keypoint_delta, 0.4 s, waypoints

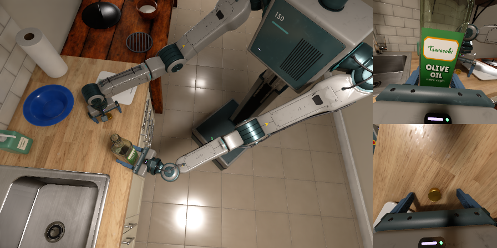R -321 918 406, 1 100 0, -86 0 -51, 110. L -195 807 189, -93 7 37, 37 0 93, 62. Camera 934, 7 92 38, 100 -8 0

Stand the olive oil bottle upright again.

R507455507505505466494493487 L500499500497499491505499510
